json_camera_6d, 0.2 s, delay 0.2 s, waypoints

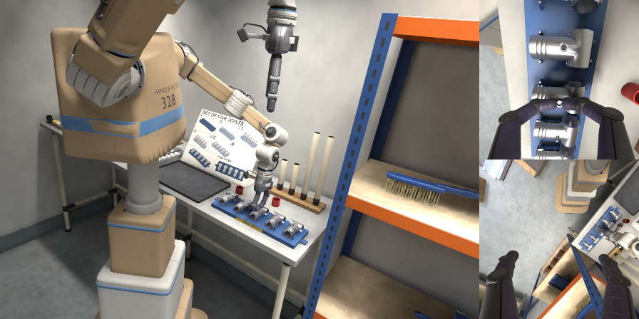R 68 -137 674, -11 91 39, 6 -38 92, 126, tips 0 -74 146, 0 74 147. L 75 194 1167, -11 92 39, 51 -28 81, 5, tips 0 12 129, 0 -10 130. Base. Camera 670, 10 -92 -39
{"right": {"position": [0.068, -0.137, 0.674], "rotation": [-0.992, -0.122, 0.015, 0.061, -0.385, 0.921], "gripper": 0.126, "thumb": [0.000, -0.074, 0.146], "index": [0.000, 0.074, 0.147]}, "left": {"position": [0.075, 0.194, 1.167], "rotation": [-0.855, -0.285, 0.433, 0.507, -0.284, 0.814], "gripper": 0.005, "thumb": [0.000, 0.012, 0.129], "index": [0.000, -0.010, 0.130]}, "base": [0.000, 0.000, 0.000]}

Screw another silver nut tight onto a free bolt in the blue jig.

{"right": {"position": [0.068, -0.138, 0.674], "rotation": [-0.993, -0.121, 0.016, 0.061, -0.385, 0.921], "gripper": 0.126, "thumb": [0.000, -0.074, 0.146], "index": [0.000, 0.074, 0.147]}, "left": {"position": [0.075, 0.193, 1.166], "rotation": [-0.135, -0.402, 0.906, 0.984, 0.049, 0.169], "gripper": 0.000, "thumb": [0.000, 0.009, 0.127], "index": [0.000, -0.005, 0.127]}, "base": [0.000, 0.000, 0.000]}
